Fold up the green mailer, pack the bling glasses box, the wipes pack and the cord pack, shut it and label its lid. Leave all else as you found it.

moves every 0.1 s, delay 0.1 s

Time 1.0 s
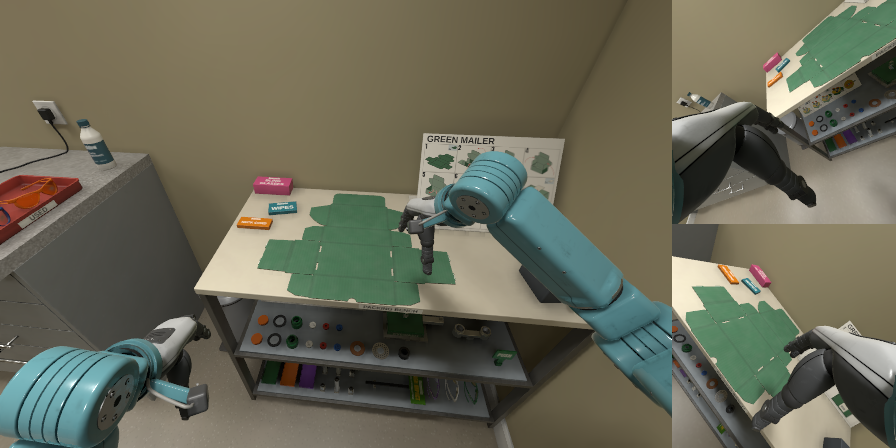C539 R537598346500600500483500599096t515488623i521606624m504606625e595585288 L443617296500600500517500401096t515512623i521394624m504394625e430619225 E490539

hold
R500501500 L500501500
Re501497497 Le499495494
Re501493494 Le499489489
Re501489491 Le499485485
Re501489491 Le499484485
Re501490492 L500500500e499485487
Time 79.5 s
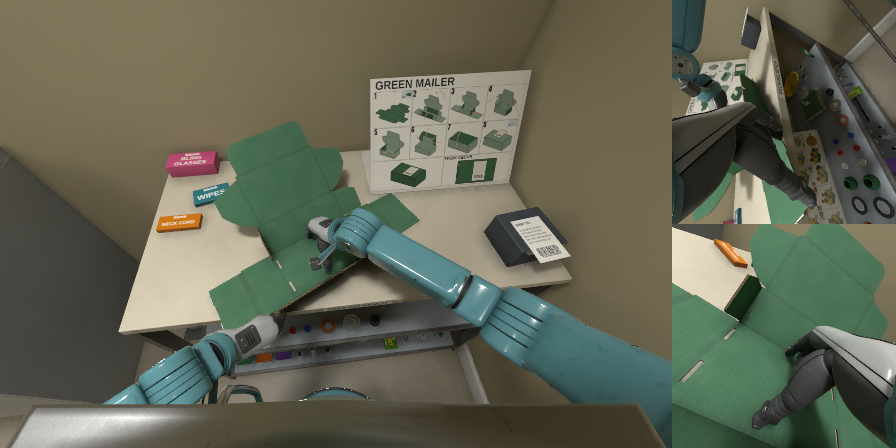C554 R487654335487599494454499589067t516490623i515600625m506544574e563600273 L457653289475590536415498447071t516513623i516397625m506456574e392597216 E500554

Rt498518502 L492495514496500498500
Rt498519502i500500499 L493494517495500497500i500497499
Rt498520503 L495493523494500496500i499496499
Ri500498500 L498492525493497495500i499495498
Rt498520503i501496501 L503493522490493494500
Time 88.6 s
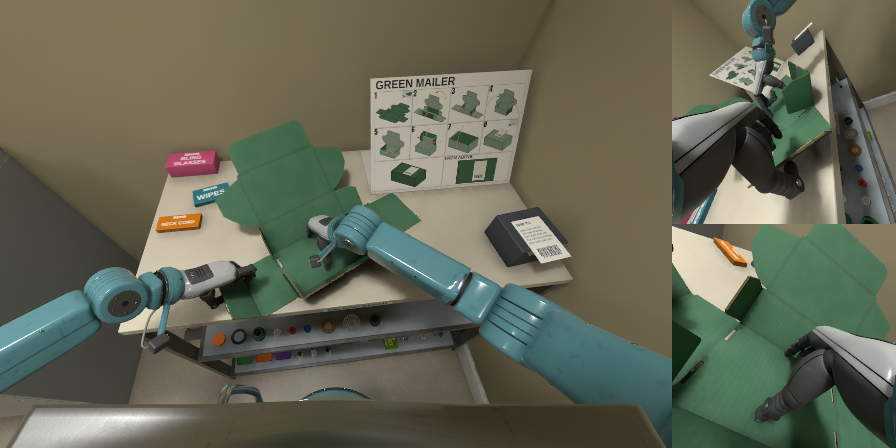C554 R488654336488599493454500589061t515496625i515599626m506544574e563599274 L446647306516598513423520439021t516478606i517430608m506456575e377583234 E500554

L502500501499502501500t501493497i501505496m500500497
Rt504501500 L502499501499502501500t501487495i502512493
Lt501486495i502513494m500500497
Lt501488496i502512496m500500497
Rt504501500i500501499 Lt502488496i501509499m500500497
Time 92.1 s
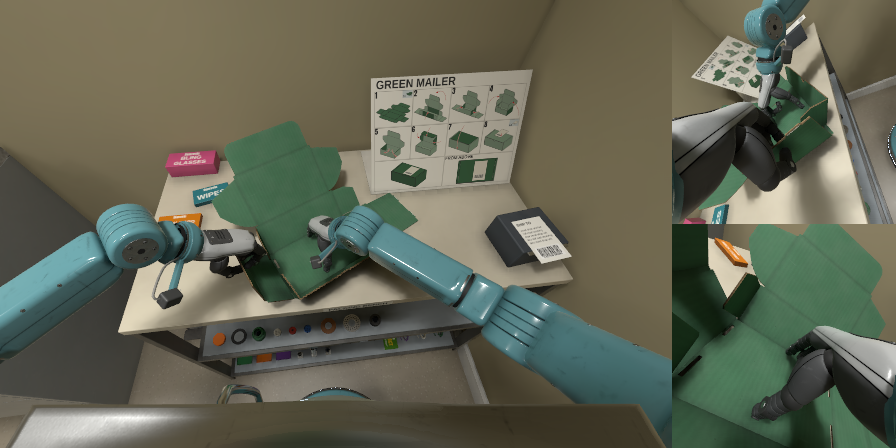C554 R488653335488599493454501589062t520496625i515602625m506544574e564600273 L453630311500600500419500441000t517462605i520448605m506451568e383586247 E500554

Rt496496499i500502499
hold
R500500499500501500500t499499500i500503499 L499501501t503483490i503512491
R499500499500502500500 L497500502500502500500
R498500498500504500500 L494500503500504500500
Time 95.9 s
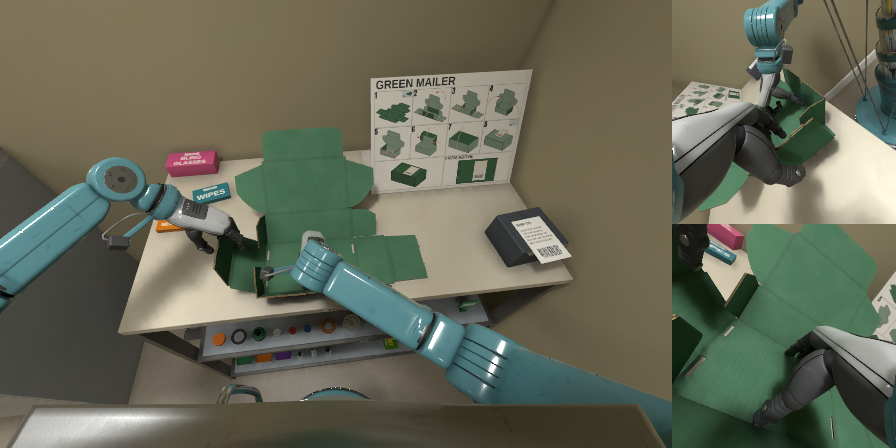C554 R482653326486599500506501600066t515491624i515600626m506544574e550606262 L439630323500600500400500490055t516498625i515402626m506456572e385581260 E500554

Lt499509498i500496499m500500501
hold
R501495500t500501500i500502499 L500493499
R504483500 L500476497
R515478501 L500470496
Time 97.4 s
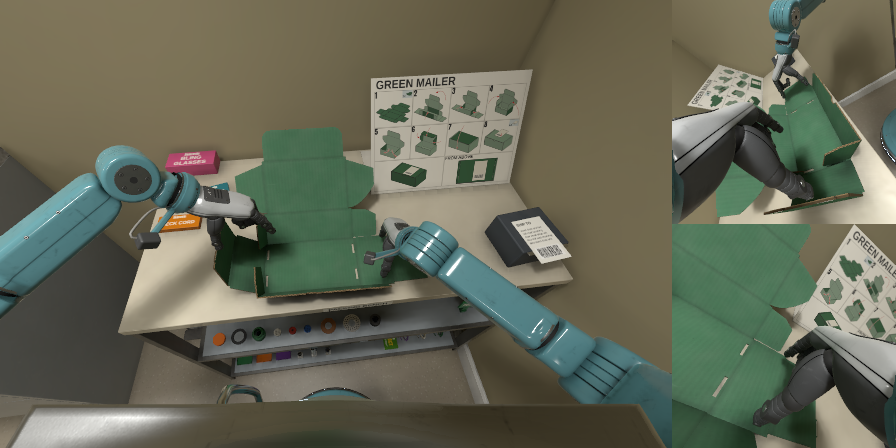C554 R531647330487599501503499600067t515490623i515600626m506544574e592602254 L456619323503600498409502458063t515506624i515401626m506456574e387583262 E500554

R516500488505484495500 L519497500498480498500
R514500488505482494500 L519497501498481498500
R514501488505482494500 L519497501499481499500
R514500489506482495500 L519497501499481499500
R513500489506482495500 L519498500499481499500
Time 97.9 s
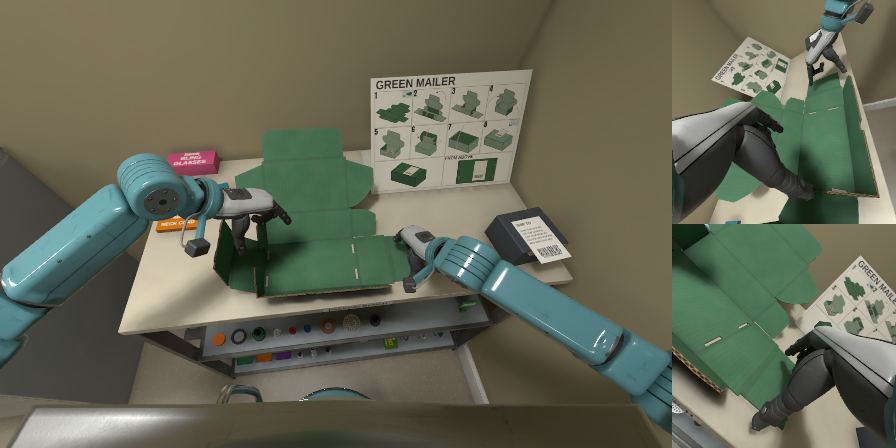C554 R539647324495600508473491596070t515488623i515601625m506544574e606594250 L466617323506600498430503429063t515506624i515401626m506456574e394589263 E500554

R512500489505483495500 L519500501499481498500
R511501489505483495500 L519503502499481498500
R510500490505482495500 L518507502499480499500
R509500490505482494500 L516510503499481499500
R508500491505483494500 L514512503499481498500
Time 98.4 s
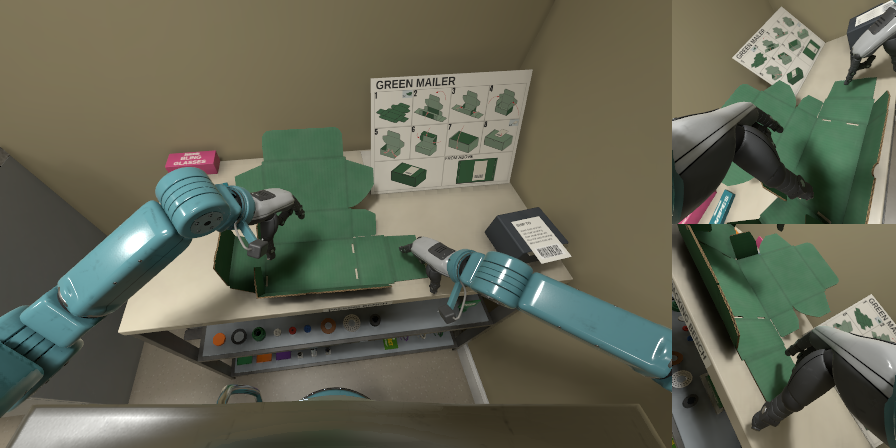C554 R546646319501598518442486581070t515488623i515601625m506544574e616585247 L476619324509600498459502409063t515506624i515401626m506456574e406597263 E500554

R507500491505483495500 L513514503499481498500
R507500491505482495500 L513514503499481499500
R506500492505482495500 L512515503499481499500
R505501492505482495500 L510517503499481499500
R504500493505483495500 L507521502499482499500
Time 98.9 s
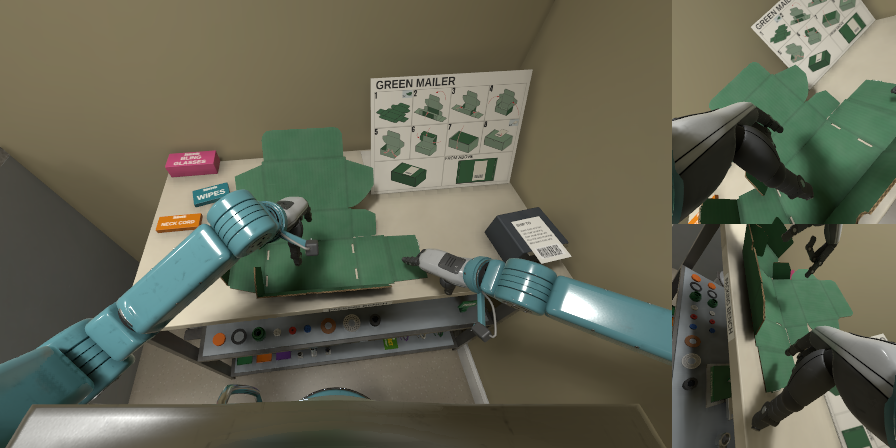C554 R549646315503596528419486556070t515488623i515601625m506544574e622576248 L483626326513599500493501400062t515506624i515401626m506456574e420604261 E500554

R504500493506483495500 L505528502499486499500
R503500493506482495500 L504541502
R502500493505482494500 L502541501
R501499493505483494500 L500524500
R500499493505482495500
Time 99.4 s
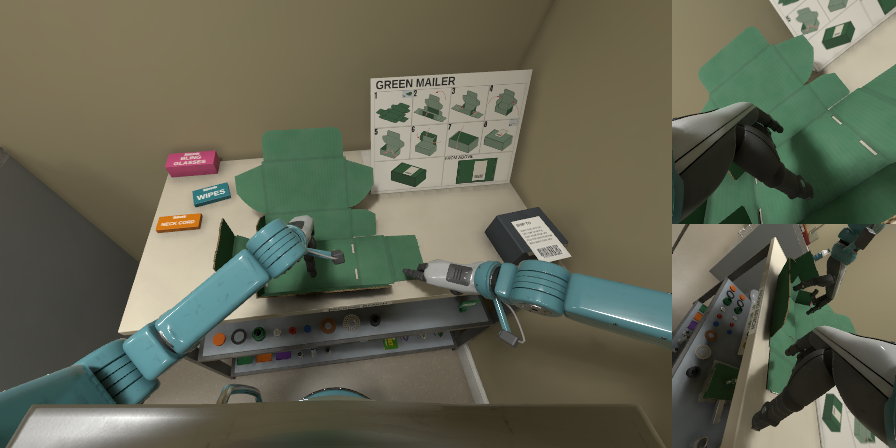C554 R551646311502592539404491526070t515488623i515601625m506544574e625568252 L485643327513599501509499400062t515506624i515401626m506456574e424608255 E500554

R499499493505482495500
R498499495505482494500
R495499495505482494500
R487501492504485495500
R473505485503490497500
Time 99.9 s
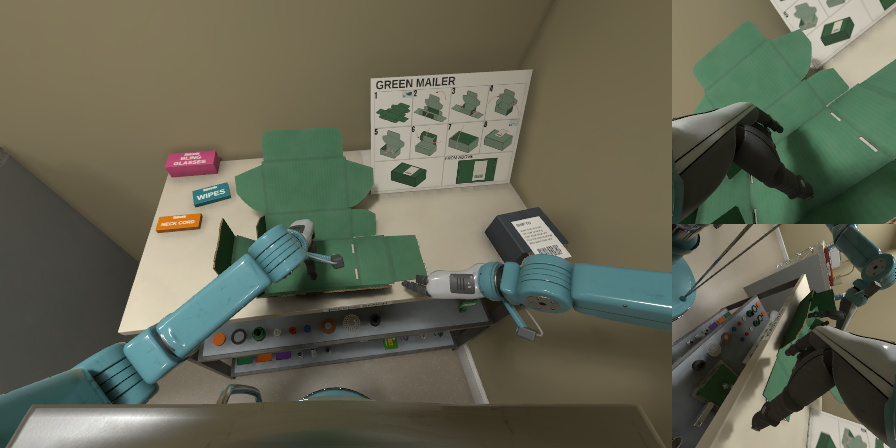C554 R549645309497588548400500494070t515488623i515601625m506544574e624562259 L485644327514599501509500400062t515506624i515401626m506456574e424608255 E500554

R470506484
R482503490
hold
hold
hold
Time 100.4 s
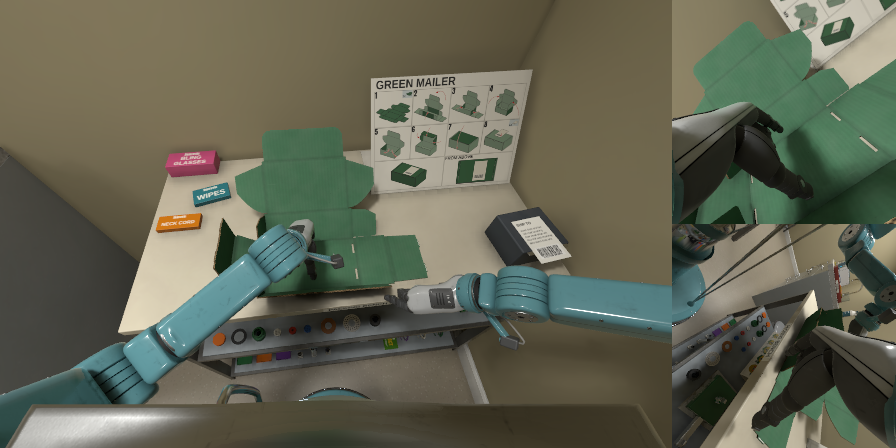C554 R540647304496587549401502488070t515488623i515601625m506544574e622568258 L485644327514599501509500400062t515506624i515401626m506456574e424608255 E500554

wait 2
Re500503497
Re500509490
Re499514485
Re498516483
Re498516483
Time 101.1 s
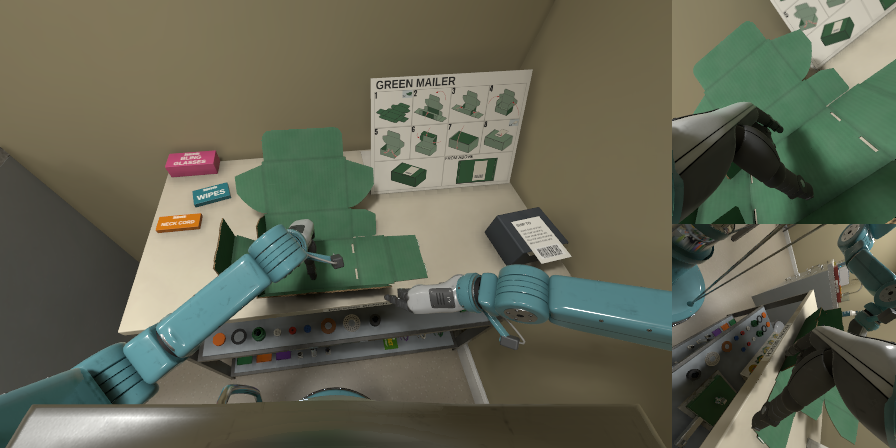C554 R540647304496587549401502488070t515488623i515601625m506544574e622573253 L485644327514599501509500400062t515506624i515401626m506456574e424608255 E500554

Re496517483
R499500500e495518482
Re493519481
Re491520479
Re489521478
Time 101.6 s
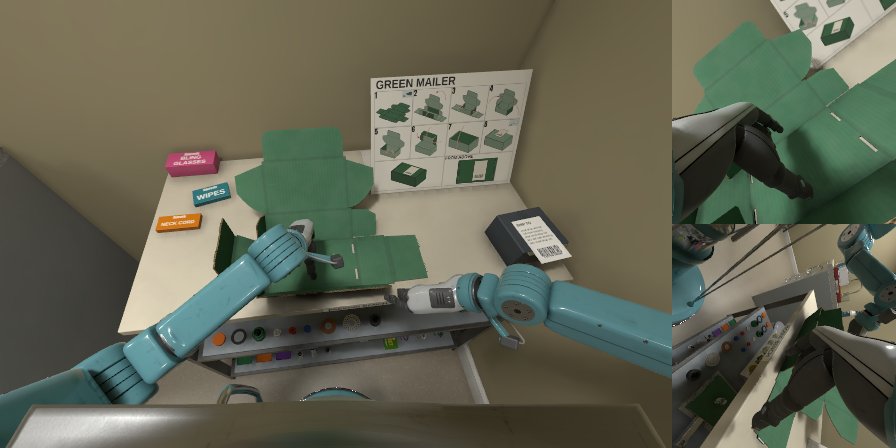C554 R540647304495587549401502488070t515488623i515601625m506544574e619582243 L485643327514599501509500400062t515506624i515401626m506456574e424608255 E500554

Re487522477
Re484523477
Re480525476
Re475526475
Re471526475
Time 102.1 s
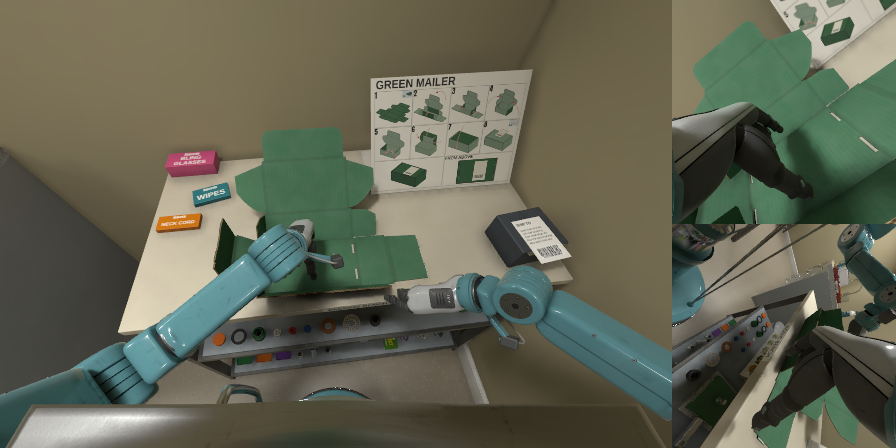C554 R540647304495587549401501488070t515488623i515601625m506544574e610595231 L485644327514599501509500400062t515506624i515401626m506456574e424608255 E500554

Re467525477
Re462525478
Re458524481
Re464518486
R500500500
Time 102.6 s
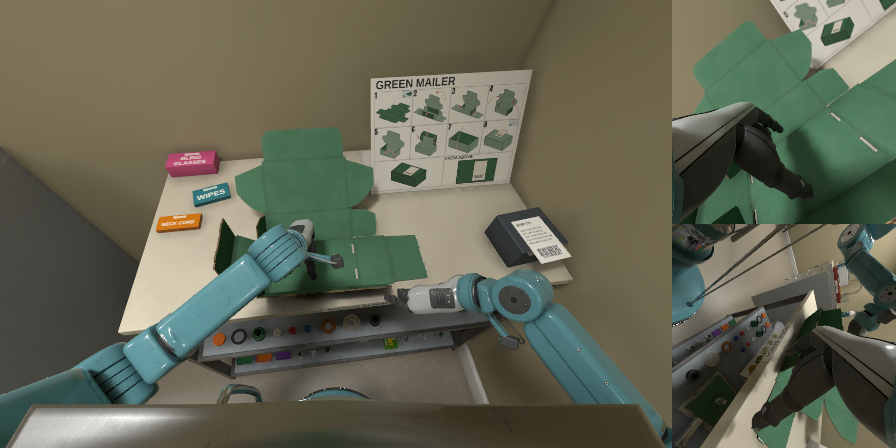C554 R540647304495587549401501488070t515488623i515601625m506544574e591607220 L485644327514599501509500400062t515506624i515401626m506456574e424608255 E500554

hold
L501500500
hold
hold
hold
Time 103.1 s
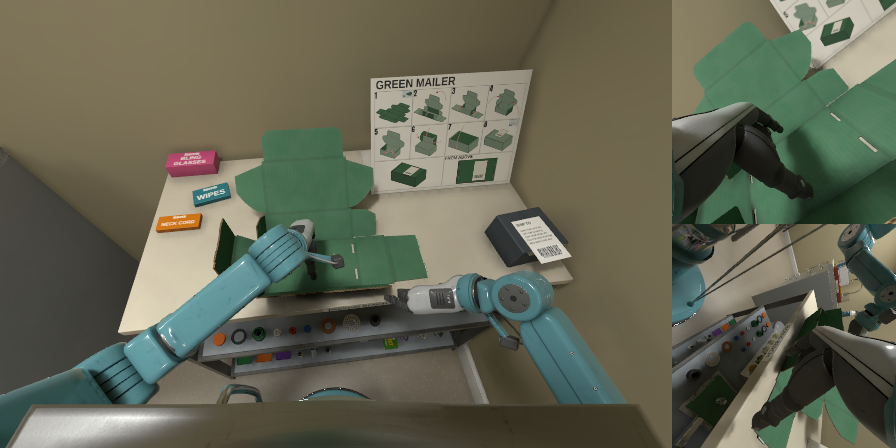C554 R540647304496587549401502488070t515488623i515601625m506544574e590607220 L485644327514599501509500400062t515506624i515401626m506456574e424608255 E500554

R501500500 L501500500 B500500501
R503500498 L503500500 B500500503
R505500497500501500500 L506500499500501500500 B501501506
R506500496500502500500 L508500499500502500500 B502501509
R507500494500502500500 L510500499500503500500 B502501511
R510501492500503500500 L512500499500503500500 B503501514
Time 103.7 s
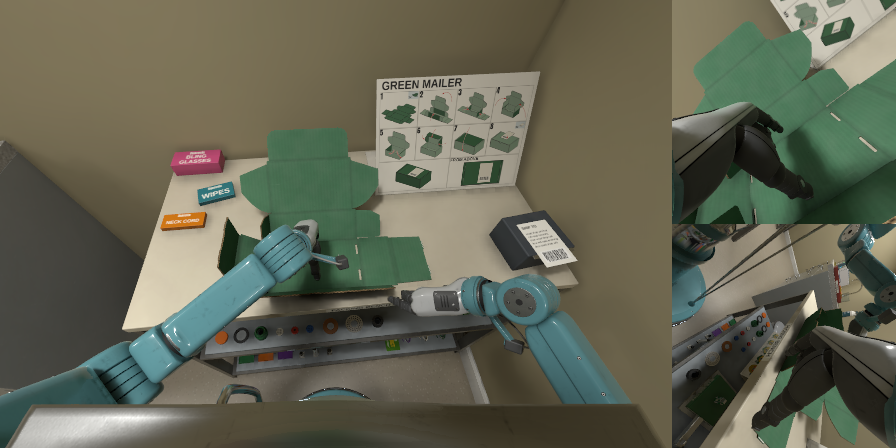C554 R543647302497587549401502490070t515488623i515601625m506544574e591606217 L488644326514599501506500400062t515506624i515401626m506456574e426608256 E500554

R512500491500504500500e502496486 L515500498500503500500 B503502516
R512500491500504500500e501496485 L516500498500504500500 B503502518
R513500490500504500500 L517500497500504500500 B503502520
R515500488500504500500 L519500496500504500500 B504502521
R515500488500504500500 L520500496500505500500 B504502522
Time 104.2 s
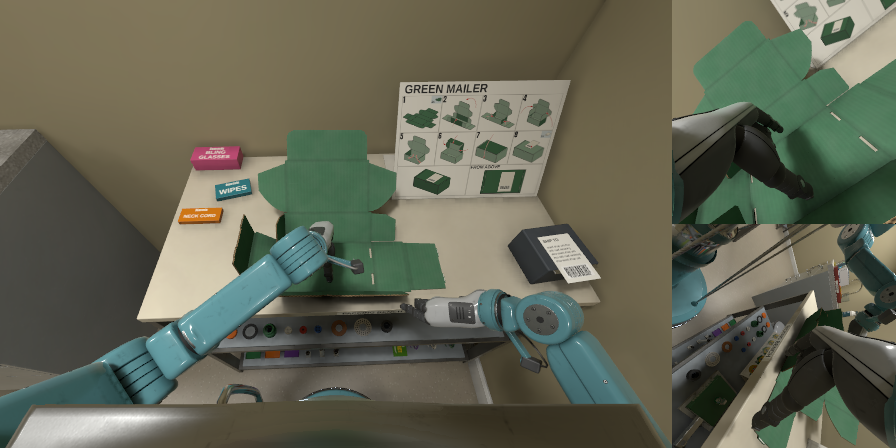C554 R550647297500587549400502497070t515488623i515601625m506544574e593603209 L497644325514599500499500400062t515506624i515401626m506456574e432608258 E500554

R514500488500505500500 L520500496500505500500e509498505 B504502523
R514500487500505500500 L520500495500505499500e509498505 B504503523
R514500486500505500500 L519500495500504500500 B504503522
R514500487500504499500 L519500495500504500500 B504502521
R513500488500504499500 L518499495500504500500 B504502520
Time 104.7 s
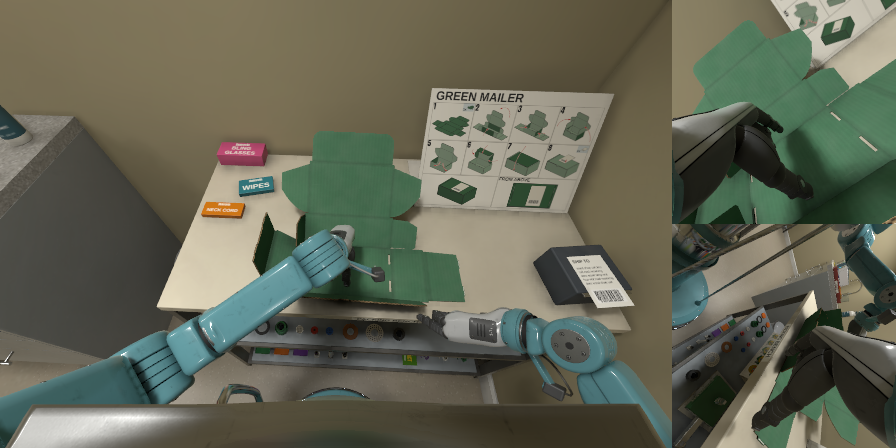C554 R557647290504587549400502506070t515488623i515601625m506544574e595598199 L507644322513599498491500400062t515506624i515401626m506456574e437608260 E500554

R512500488500504500500 L517500495500504500500 B504502519
R510500489500504500500 L514500495500504500500 B503502518
R509500490500503500500e497494487 L513500496500504500500 B502501516
R507500492500503500500 L512500496500503500500 B502501513
R506501493 L509500497500502500500 B502501510
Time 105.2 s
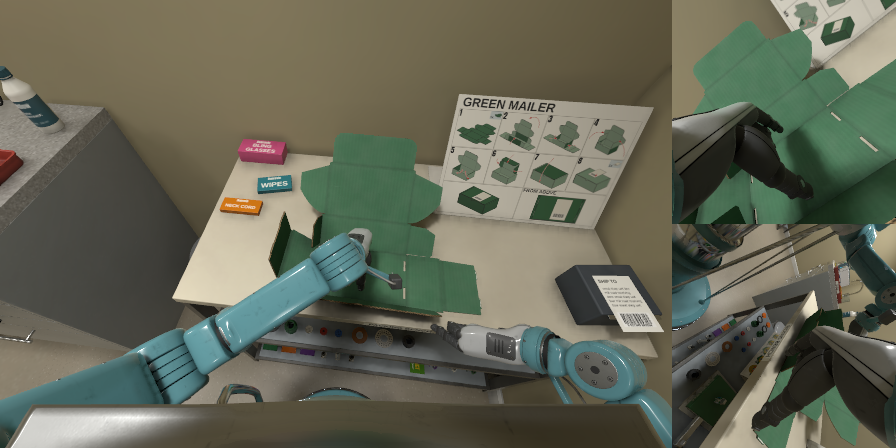C554 R563647284508587549401502512070t515488623i515601625m506544574e595594192 L515644320513599497484500401062t515506624i515401626m506456574e442607260 E500554

R504500495500502500500 L506500498 B502501508
R503500497 L504500498500501499500 B501501505
hold
hold
hold
